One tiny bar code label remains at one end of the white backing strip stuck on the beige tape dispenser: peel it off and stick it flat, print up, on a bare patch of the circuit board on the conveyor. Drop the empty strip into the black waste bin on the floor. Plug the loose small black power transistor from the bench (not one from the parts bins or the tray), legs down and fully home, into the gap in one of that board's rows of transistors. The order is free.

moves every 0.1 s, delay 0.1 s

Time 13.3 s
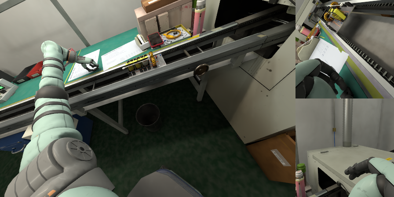C552 R580499304463566565575480563080t513490603i518589604m503590605e609503198 L397577378498599514402500482005t515474590i516450591m505463557e397549304

L501481497
L501481497t500497499i500503499m500500498
L501481497t500498500i500502500
L500485498
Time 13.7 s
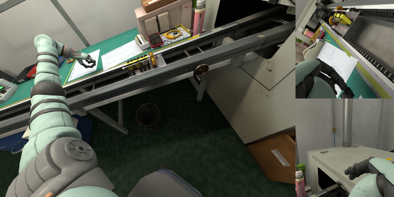C552 R580499304463566565575480563080t513490603i518589604m503590605e609503198 L397571378498599514402500482005t515474590i515450591m505463555e398546305

L500492498t500498499m500500501
Lt500497499i500503499m500500502
hold
L501498497
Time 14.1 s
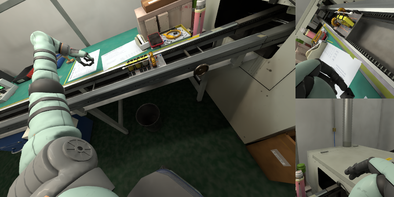C552 R580499304463566565575480563080t513490603i518589604m503590605e609503198 L397568378498599513402500482005t515474591i515450592m505463556e399543306

hold
hold
Rm500499500
Ri498500500m500487500
Ri497500500m500460488
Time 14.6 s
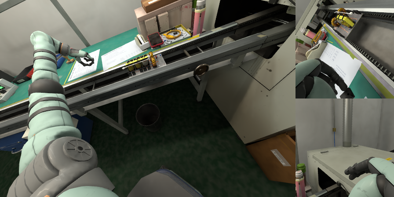C552 R580499304463566565575480563080t513490603i517589604m503587605e609503198 L397568378498599514402500482005t514474591i515450592m505463557e399543306

Ri496500500m501453471
Ri497500500m502464460
Rm502484468
Ri499500500
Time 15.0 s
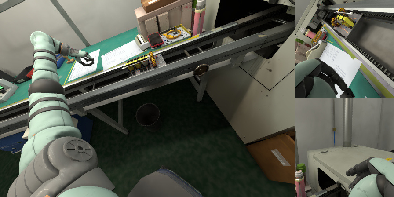C552 R580499304463566565575480563061t513490603i514589604m505538568e609503198 L397568378498599514402500482005t514474591i515450592m505463557e399543306

hold
hold
R510496500501502504500t500505501i500495501 L517487503496494499500
R519494501502503507500t500509500i500490498 L533476508492487497500
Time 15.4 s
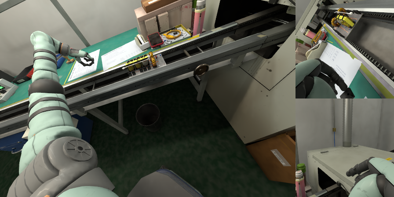C552 R582498305462565566576482562059t513490604i513588604m505537563e610503198 L400566379498599511402500479005t514474591i515450592m505463557e400542306

R524495501503503508500t500512495i500489495 L540472509492484496500
R523494501503504508500t500513489i500488488 L541473508492484496500
R522493501502504508500t500512487i500489488 L541472508491484495500t500496498i501504498
R520494501502503508500t500511491i500490492 L542472508491484495500t500495498m500500499
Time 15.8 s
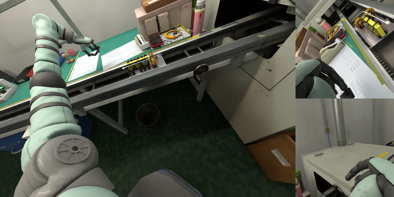C552 R590496306459558570581488558037t513505597i513572597m505537563e610505197 L415557383501600499409501458005t514474591i515450592m505463557e403539309

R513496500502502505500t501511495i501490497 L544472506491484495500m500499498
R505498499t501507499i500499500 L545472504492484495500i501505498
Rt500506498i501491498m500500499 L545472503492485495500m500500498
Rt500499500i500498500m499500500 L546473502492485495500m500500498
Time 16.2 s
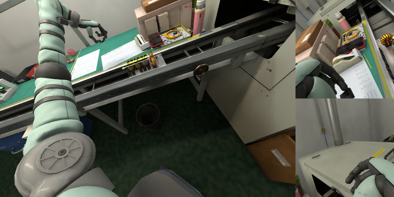C552 R595495306457555572583492556021t514516591i514564592m505537562e611507196 L435545386510599486422499438005t514474591i516450592m505462555e411535314

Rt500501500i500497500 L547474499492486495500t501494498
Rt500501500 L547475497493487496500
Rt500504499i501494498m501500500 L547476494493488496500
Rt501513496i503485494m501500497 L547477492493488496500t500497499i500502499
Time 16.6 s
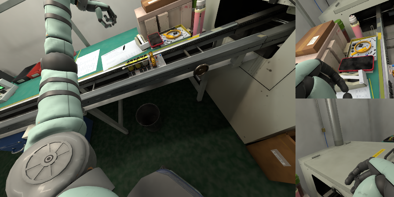C552 R595495306457555572583492556017t514519590i514559591m505537562e611507196 L458533385520595476438494422000t515469589i516455590m505463553e422531319

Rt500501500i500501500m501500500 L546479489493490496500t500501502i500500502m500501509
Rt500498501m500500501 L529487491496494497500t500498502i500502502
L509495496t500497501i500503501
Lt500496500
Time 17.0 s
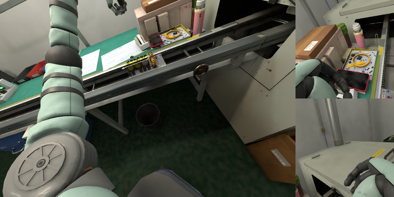C552 R595495306457554572583492556013t514521590i514558591m506537562e611507196 L471528382526593472446490417000t515468590i516456592m505464561e426529320

L499499498500500500500t499500500i500498500
Rt500499500 L494513500504499504500t500506500i499491500
L487533504510499508500t499512500i498486499
L482545506513498510500t499513501i498487500
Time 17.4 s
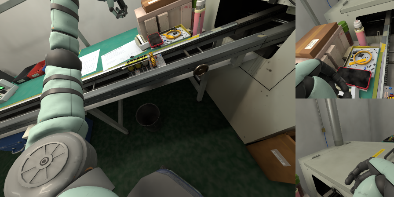C552 R595495306457554572583492556016t514519590i514560591m505537563e611507196 L469535384521596479447493415003t514472591i515449592m505464562e421533319

L480547507514498510500t500509500
L481547506514499510500t500504500
L483547505513498510500
L488542503509498507500
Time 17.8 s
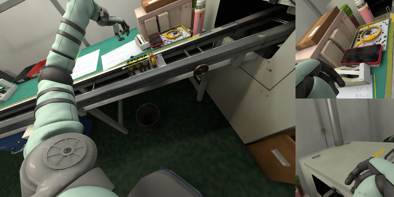C552 R595495306457555572583492556016t514519590i514560591m505537563e611507196 L460557388506600501450503414015t514480591i514441592m505464562e406540311

L494534501504499503500
L497527500501500501500
L499522499
L499512498
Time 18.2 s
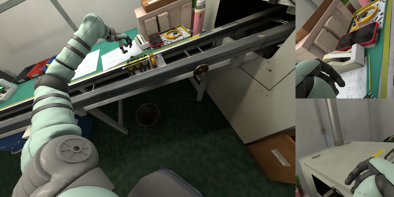C552 R595495306457555572583492556016t514519590i514560591m505537563e611507196 L459570389503600504450505413015t514480591i514441592m505464562e402544309

L499503498
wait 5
L499498498
hold
hold
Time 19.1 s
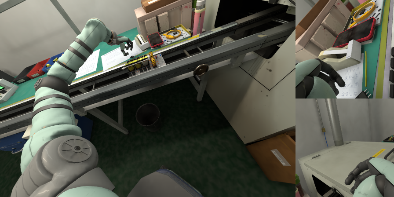C552 R595495306457555572583492556016t514519590i514560591m505537563e611507196 L458572389503600504450505413015t514480591i514441592m505464562e402544309

L499506498
L499512498
L500511498
L500507498
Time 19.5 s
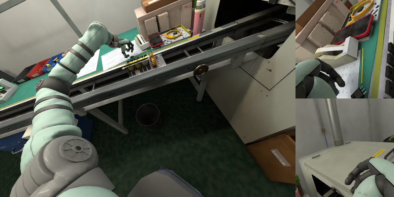C552 R595495306457555572583492556016t514519590i514560591m505537563e611507196 L458576389503600504450505413015t514480591i514441592m505464562e401546308

L500505498
L500504498
L499504498
L499503498
